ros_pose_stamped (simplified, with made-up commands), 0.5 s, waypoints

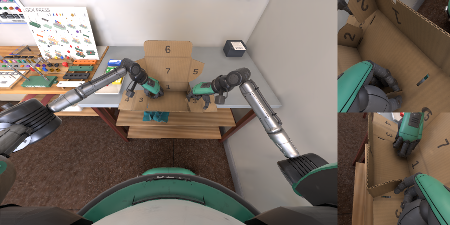R 449 -140 859, -2 -3 -100, 53 85 -4, 49, tips 15 3 124, 15 91 125, 6 43 74, -10 40 66, -21 39 60. L 536 103 818, 29 27 -92, 5 95 30, 13, tips 17 -40 124, 22 -55 120, 4 -82 119, -14 -90 120, -27 -91 109. Base. Head 0 52. Camera 112 -1 1306, 54 0 -84, 0 -100 0
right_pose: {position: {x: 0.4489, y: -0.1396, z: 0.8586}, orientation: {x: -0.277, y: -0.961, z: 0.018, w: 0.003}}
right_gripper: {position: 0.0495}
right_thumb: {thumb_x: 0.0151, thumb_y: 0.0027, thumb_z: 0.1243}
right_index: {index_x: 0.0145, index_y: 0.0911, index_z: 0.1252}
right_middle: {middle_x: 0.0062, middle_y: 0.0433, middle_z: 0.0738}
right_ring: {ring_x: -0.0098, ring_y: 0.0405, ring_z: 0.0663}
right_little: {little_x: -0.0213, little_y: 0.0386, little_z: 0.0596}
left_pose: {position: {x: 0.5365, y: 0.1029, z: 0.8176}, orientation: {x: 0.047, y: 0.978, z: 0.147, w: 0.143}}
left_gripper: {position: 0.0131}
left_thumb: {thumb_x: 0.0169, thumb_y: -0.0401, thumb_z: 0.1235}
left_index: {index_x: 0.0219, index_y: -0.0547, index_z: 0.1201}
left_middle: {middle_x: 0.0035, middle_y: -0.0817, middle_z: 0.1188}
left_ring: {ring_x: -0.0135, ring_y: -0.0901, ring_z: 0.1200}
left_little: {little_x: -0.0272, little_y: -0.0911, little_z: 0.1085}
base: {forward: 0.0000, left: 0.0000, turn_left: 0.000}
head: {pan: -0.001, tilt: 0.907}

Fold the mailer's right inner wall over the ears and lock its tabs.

right_pose: {position: {x: 0.4017, y: -0.2167, z: 0.8239}, orientation: {x: -0.328, y: -0.918, z: -0.210, w: -0.080}}
right_gripper: {position: 0.0489}
right_thumb: {thumb_x: 0.0150, thumb_y: 0.0027, thumb_z: 0.1243}
right_index: {index_x: 0.0147, index_y: 0.0912, index_z: 0.1253}
right_middle: {middle_x: 0.0062, middle_y: 0.0433, middle_z: 0.0737}
right_ring: {ring_x: -0.0098, ring_y: 0.0406, ring_z: 0.0663}
right_little: {little_x: -0.0208, little_y: 0.0386, little_z: 0.0602}
left_pose: {position: {x: 0.5364, y: 0.1127, z: 0.7922}, orientation: {x: 0.049, y: 0.975, z: 0.179, w: 0.119}}
left_gripper: {position: 0.0000}
left_thumb: {thumb_x: 0.0160, thumb_y: -0.0567, thumb_z: 0.1167}
left_index: {index_x: 0.0204, index_y: -0.0421, index_z: 0.1135}
left_middle: {middle_x: 0.0030, middle_y: -0.0899, middle_z: 0.1213}
left_ring: {ring_x: -0.0124, ring_y: -0.0914, ring_z: 0.1216}
left_little: {little_x: -0.0276, little_y: -0.0921, little_z: 0.1082}
base: {forward: 0.0005, left: -0.0001, turn_left: 0.000}
head: {pan: -0.003, tilt: 0.905}
